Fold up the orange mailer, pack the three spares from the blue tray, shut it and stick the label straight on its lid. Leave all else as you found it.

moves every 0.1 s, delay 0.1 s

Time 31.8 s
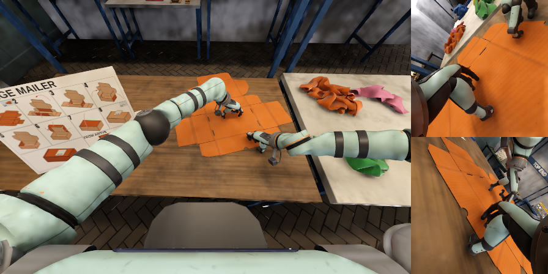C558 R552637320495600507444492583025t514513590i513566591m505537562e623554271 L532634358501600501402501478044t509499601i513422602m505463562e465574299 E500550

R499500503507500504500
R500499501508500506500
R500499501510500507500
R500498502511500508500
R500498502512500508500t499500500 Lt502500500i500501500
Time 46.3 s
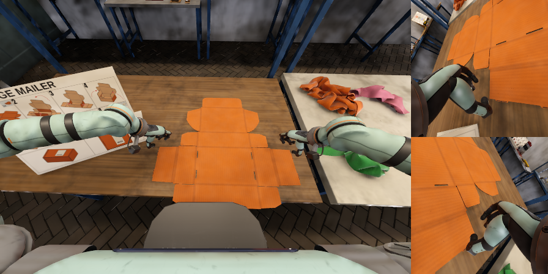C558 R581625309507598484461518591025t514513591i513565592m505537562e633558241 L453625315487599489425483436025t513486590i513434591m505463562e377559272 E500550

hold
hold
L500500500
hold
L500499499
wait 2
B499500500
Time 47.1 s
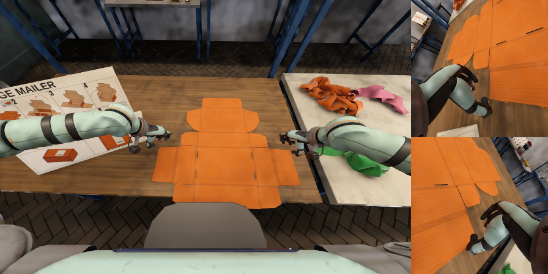C558 R581625309507598484461518591025t514513591i513565592m505537562e633558241 L453625315487599489425483436025t513486590i513434591m505463562e378560273 E500550

B492497499
B480491498
B467485497
B457480497
B450477496
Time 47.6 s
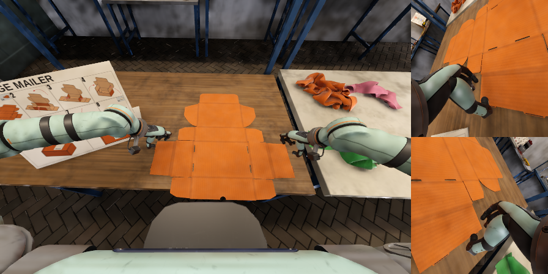C558 R581625308508598484462518591025t514513591i513565592m505537562e633557241 L454625313487599489425483436025t513486590i513434591m505463562e377559272 E500550

B448477495
B451479496
L499501503499500500500 B459482497
L498501503 B470486497
B483492498
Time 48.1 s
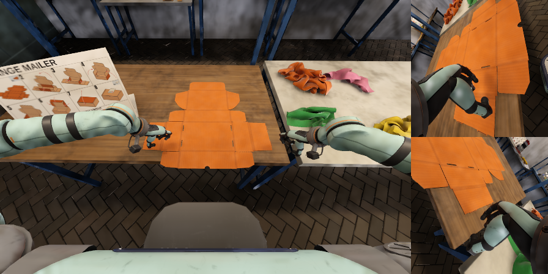C558 R581625310507599484461517591025t514513591i513565592m505537562e632558245 L453625316487598489425483436025t513486590i513434591m505463562e376560276 E500550

hold
hold
hold
hold
hold
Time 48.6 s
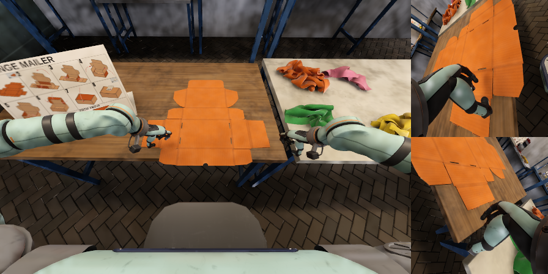C558 R581625309507598484461518591025t514513591i513565592m505537562e634558240 L454625315487598488425482437025t513486590i513434591m505463562e378560272 E500550

R481500493503500501500 L515499506502506499500t500503500i500497500
R461503492506501502500 L528501517502513497500t500508505i500492505
R453503493507501503500 L533502521502515496500t500512510i500488510
R452503492507501503500 L533502521503515496500t500511510
R452503490507501503500 L533501519503515496500i500495505
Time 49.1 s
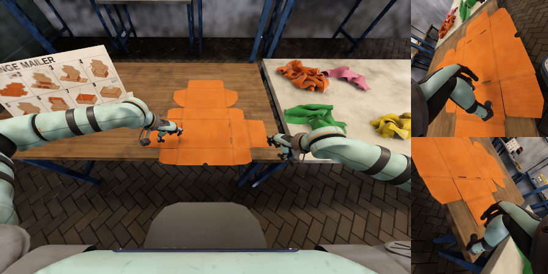C558 R565627307504600492462509592025t514513591i513565592m505537562e631568243 L465626322489599493414487451040t513496598i513424599m505463562e384564280 E500550

R453502490507501503500 L533500518502516496500
R453502490507501503500 L533500519502516496500
R453503491507501503500 L533501520502515496500
R453504491507501503500 L532501520502515496500
R453504490507501503500 L532501519502515495500
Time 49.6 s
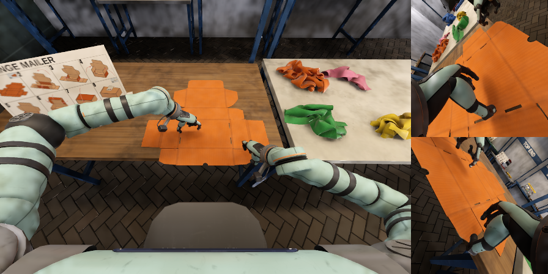C558 R539629303499600505464495593025t514513591i513565592m505537562e618593249 L484627334495600498403495478045t513500602i513421602m505463562e400570292 E500550

R453503490507500503500 L533501520502515495500
R454503490507500503500 L530501518501514496500
R458503491506501503500 L519500510501508497500
R463502492505501502500
R474501494504500501500e478511503 L500498499501500500500
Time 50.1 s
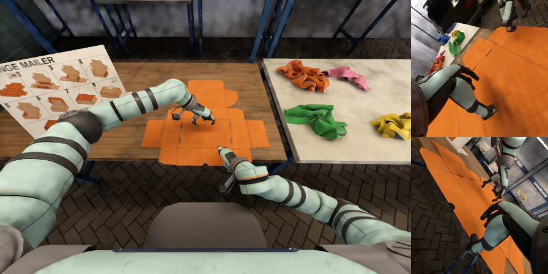C558 R514631298494598517466482593025t514513591i513565592m505537562e595614250 L498628342502600500400502500045t513500602i513421602m505463562e418575298 E500550

R485500496503500501500
R494499498
hold
hold
hold
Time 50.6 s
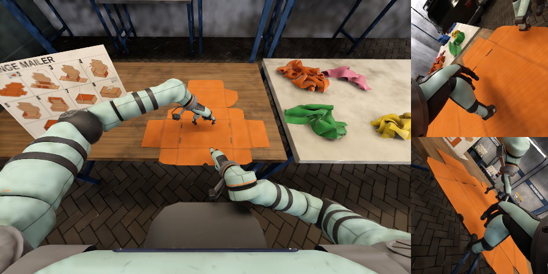C558 R509632297493598520467479592025t514513591i513565592m505537562e588617250 L498628342502600500400502500045t513500602i513421602m505463562e419575299 E500550

hold
hold
hold
R501499499
hold
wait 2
